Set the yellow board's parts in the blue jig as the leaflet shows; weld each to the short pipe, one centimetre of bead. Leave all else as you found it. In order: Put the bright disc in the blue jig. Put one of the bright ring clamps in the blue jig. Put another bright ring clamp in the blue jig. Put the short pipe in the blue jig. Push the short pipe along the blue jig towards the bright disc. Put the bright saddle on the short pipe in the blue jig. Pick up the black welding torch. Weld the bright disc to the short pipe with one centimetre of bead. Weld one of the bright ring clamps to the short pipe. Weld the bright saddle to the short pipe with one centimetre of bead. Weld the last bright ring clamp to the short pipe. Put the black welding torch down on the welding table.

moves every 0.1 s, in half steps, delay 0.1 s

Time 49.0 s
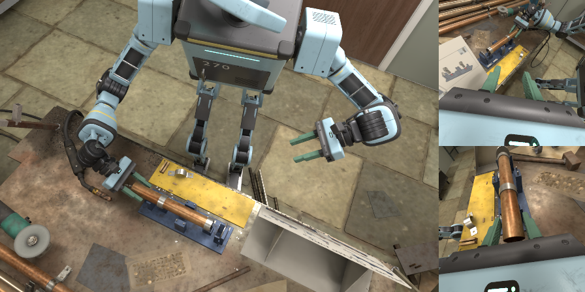C558 R456770368577553464457500409045e417750465 L570709376417556493491500600047e656725427

R448502524
R468500514e491498512
R486500508e501502504
hold
hold
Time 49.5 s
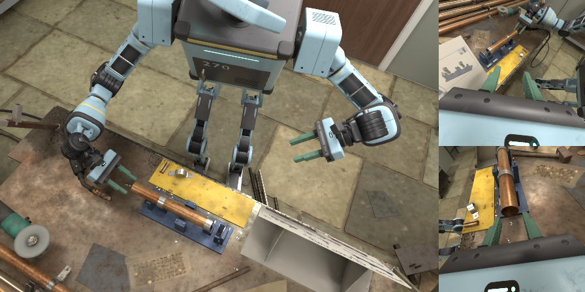C558 R446770373577553464458500409045e415749469 L570709376417556493491500600047e656725427

R502500499502500499481
hold
hold
hold
R504500499
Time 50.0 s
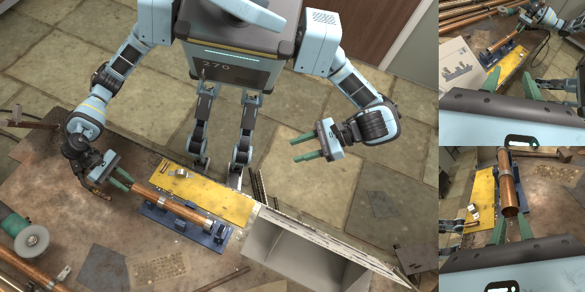C558 R446770373577552464458500409026e415748468 L570709376417556493491500600047e656725427

R514500495
R523500488
R528500487
R528500487
R528500487
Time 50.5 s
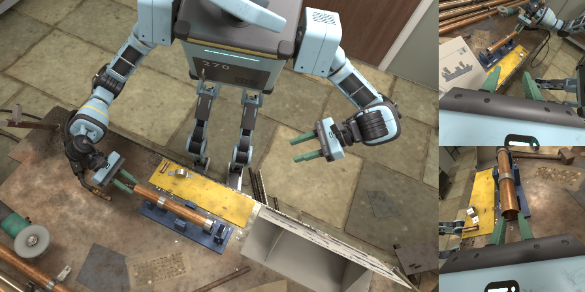C558 R451770371577552464458500409026e416749466 L570709376417556493491500600047e656725427

R521500492
R509500496
hold
hold
hold
R504500499
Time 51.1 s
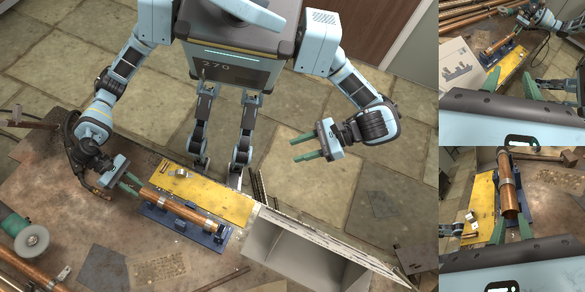C558 R455770369577552464458500409026e418750465 L570709376417556492491500600047e656725427

R508500497
R511500494
R511500494
R514502495
R512500496
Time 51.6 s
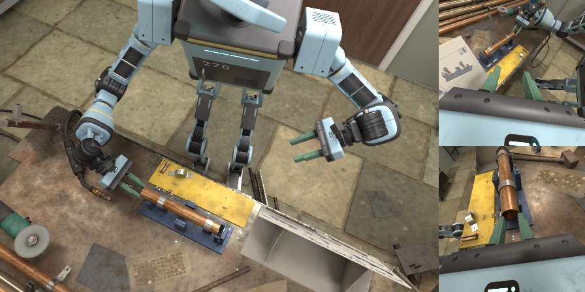C558 R457770368577552464457500409026e419750464 L570709376417556493491500600047e656725427

R511500494
R511500494
R511500494
R509500496
R508500497
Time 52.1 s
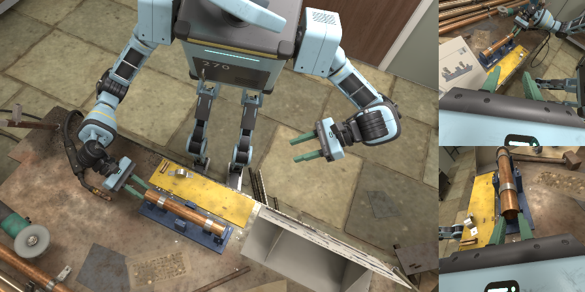C558 R460770366577552464457500409026e420751462 L570709376417556493491500600047e656725427

R500500500
R501500502500500500500
hold
hold
hold
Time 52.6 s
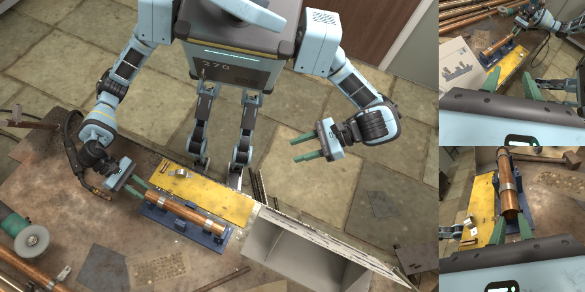C558 R460770366577553464457500410026e420751463 L570709376417556492491500600047e656725427

hold
R496488511
R493478528
R510474553
R531474572
R543474573501506502500
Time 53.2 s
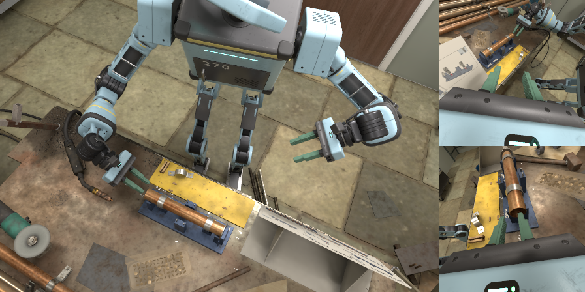C558 R460766373577553464457500410026e417750468 L570709376417556493491500600047e656725427

R541480562505514504505e500506563
R538488544511522504500e508508547
R532494526513532508507e512508533
R531498514517540510500e519514518
R529500508520544510504e531520504
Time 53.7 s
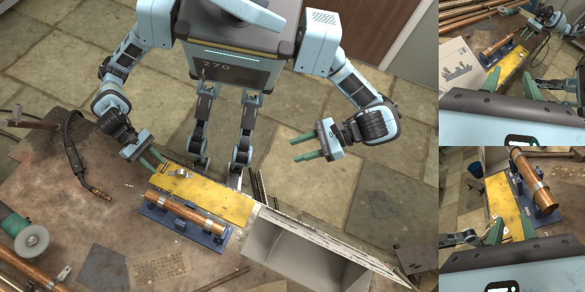C558 R471762387567559455442504418035e418752484 L570709376417556493491500600047e656725427

R526502508520546510500e542526493
R525500506518548511504e551530484
R525500506520548513500e560532473
R523500508520548513504e567530462
R524502509520548513500e561524454
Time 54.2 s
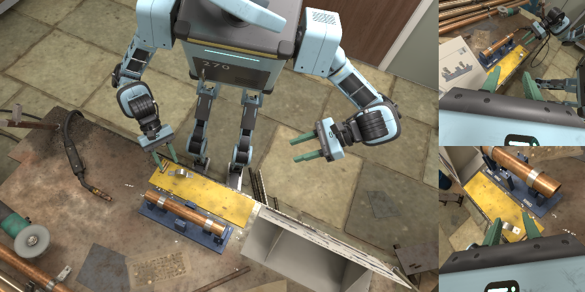C558 R478762390537574444413508452043e430759481 L570709376417556493491500600047e656725427

R526498511518546511505e511498429
R524496509517542510500e449462399
R518502511517538510500e441446389
R513514510516534508500e465454411
R512526506512526506500e483468440
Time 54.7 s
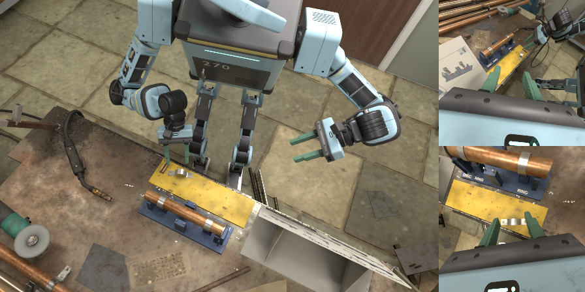C558 R485762393506585448400503493052e429755460 L569709376417556492491500600047e656725427

R508532504507516502500e487480470
R502534503e483486490
R501526502e482488496
R500512500e488486494
Re488486491
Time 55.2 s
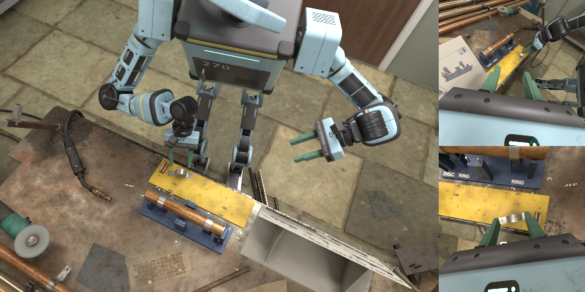C558 R486769394496588453400500507052e424750451 L569709376417556493491500600047e656725427

R500502500
Re496492491
hold
hold
R500510497e495494496
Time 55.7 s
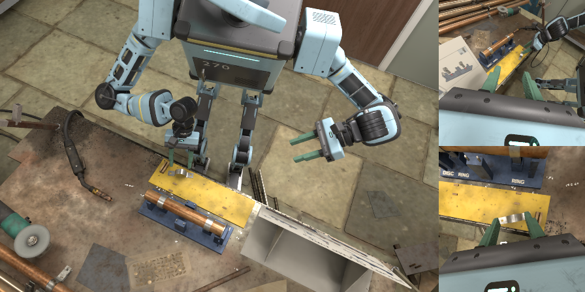C558 R486770394497588453400500507052e423748450 L570709376417556493491500600047e656725427

R499524496e489490496
R498536491501500502500e486486495
R498544491e487484492
R500542493e487486492
R500534497e492494499
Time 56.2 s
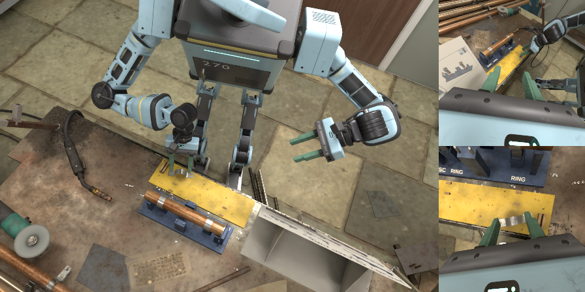C558 R486779392496589454400499507052e419744448 L570709376417556492491500600047e656725427

R499526498e496496501
R500520500e497498502
R500510500e498498501
hold
R500500500
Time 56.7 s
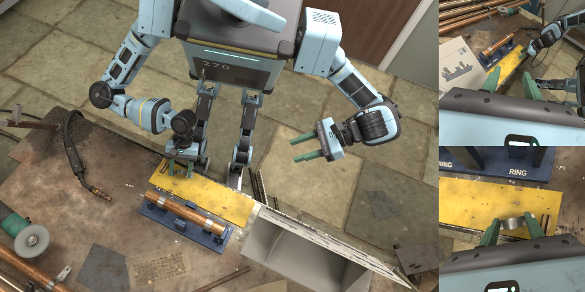C558 R486784392496589454400499507052e418744449 L570709376417556493491500600047e656725427

R500500500500500500460
R500500500500500500460
R500500500500500500460
R500500500500500500490
R500500500500500500490
R500500500500500500490
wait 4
R500484500
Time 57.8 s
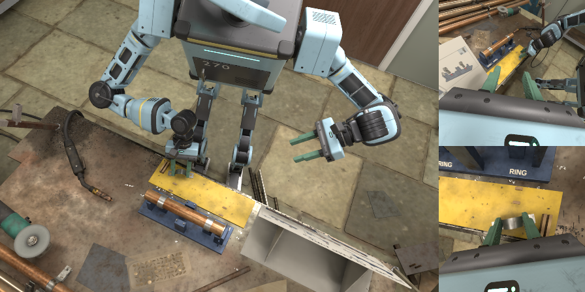C558 R486784392496589454400499507042e418744449 L570709376417556493491500600047e656725427

R500464500
R502436499e495474466
R503416498e485448441
R503414490500494500500e483438438
R504426482502486499500e488448454
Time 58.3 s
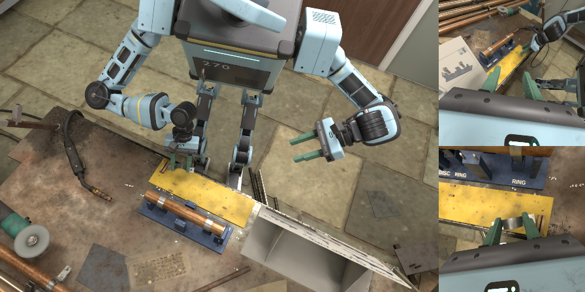C558 R486771392496588453400500507042e417737441 L570709376417556492491500600047e656725427

R506446465502474499500
R511466449500460500500
R515482436500450500500
R515490431500446500500
R515494431499444498500
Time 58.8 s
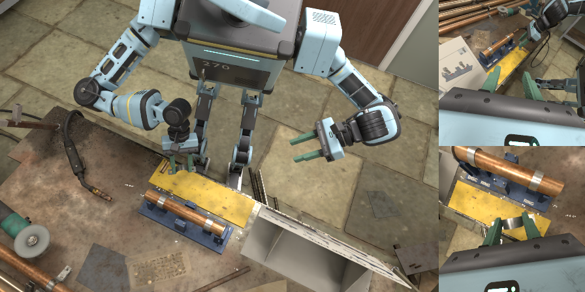C558 R489758379513589456404500472042e413724432 L570709376417556492491500600047e656725427

R515494431499442498500
R515494431499442498500
R517492432499442498500
R515492434498444501500
R513496438498446501500
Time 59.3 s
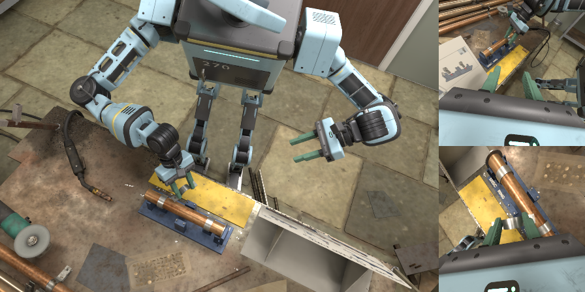C558 R494756360535589469433500426042e417717424 L570709376417556492491500600047e656725427

R511506452500456500500
R508516467499470498500
R504522482497484500500
R501524494
R500516500
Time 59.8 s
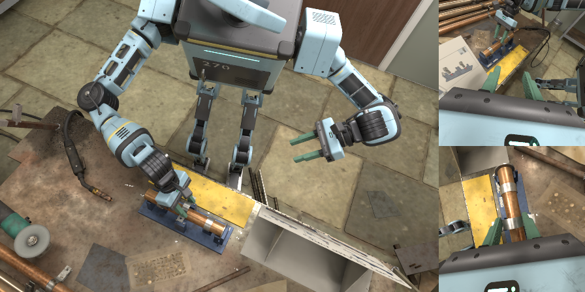C558 R496760349543588480458500409042e423717419 L570709376417556492491500600047e656725427

R498508501
hold
hold
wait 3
R500502500
R497506500
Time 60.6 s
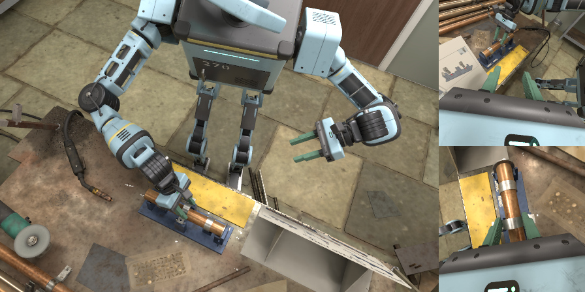C558 R496761350542588480458500409042e423717419 L570709376417556493491500600047e656725427

R497510500
R496512498
R497512500
R498510501
R500510500
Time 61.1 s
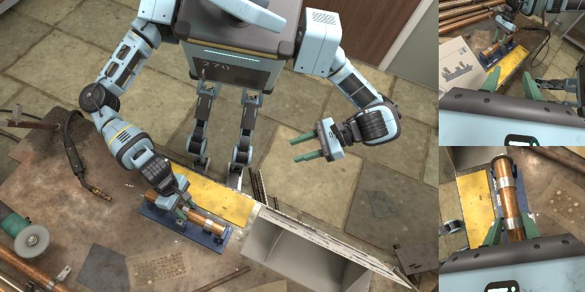C558 R495764349543588480458500409042e423718420 L570709376417556493491500600047e656725427

R500512500
R500512500
R500510500
R500508500
hold
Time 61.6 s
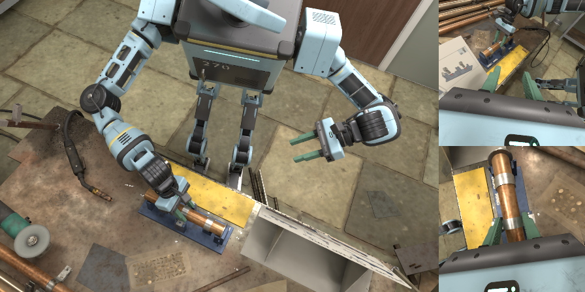C558 R495767349542588480458500409042e423719420 L570709376417556493491500600047e656725427

hold
R500500500501500502510 L485498494493504500500
R500498500 L468496487484508502504
R500484500 L444494475474514502500
R497468500 L425492467465520504503
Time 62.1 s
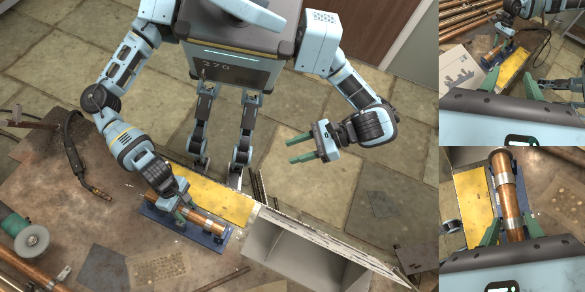C558 R495767350542589481458500409052e423719420 L565709374417555492495508600051e654726424

R486454505499504498500 L414492462459524506500
R471450514498508497500 L412492463456524505503
R446468531495512496500 L411490465456522505500
R421492545495518496500 L411488465456522505504
R409502549495520494500 L411490465458522504500
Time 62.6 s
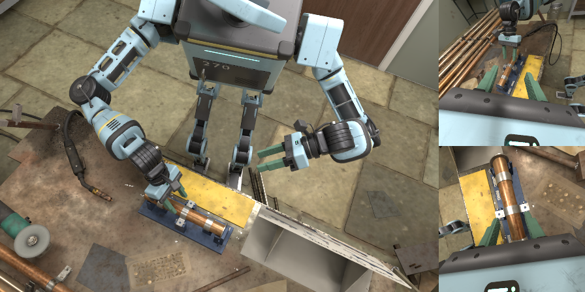C558 R486757355542587475451498413052e415716424 L541707364412547491515546588061e637731407

R407500550494522495500e423488591 L416492465461522504500
R409502551494522495500e430482593 L438494474468516504500
R409502551494520495500e437476595 L461494484480510503500
R409502551494520495500e445474599 L481498492491504502500
R407500550494522495500
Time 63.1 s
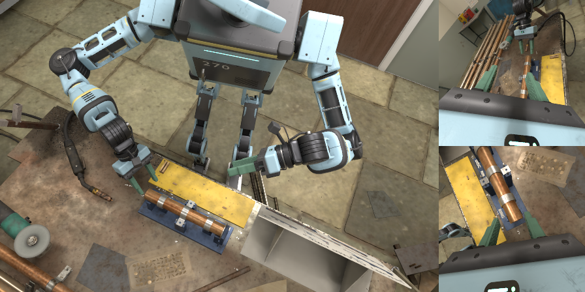C558 R460757369539583461434496425052e395713450 L524705357410542492526569568061e621732397

R407502550495520494500 L500502500500500500500
R407502550495520494500
R407502550494522495500
R406502551494522495500
R407500550494520495500
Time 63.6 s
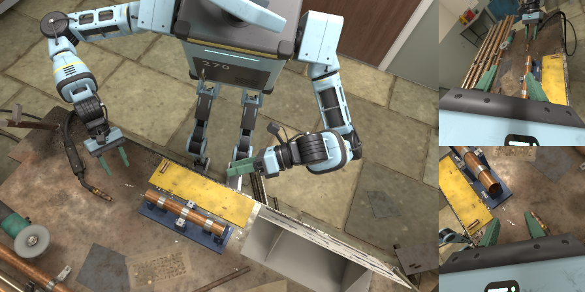C558 R434758383534578448419496441052e385700477 L523705357410542492526569568061e620732397

R407500550494520495500
R406502551494522495500
R406502551494522495500
R407502553494520495500
R406502551494520495500e513462550
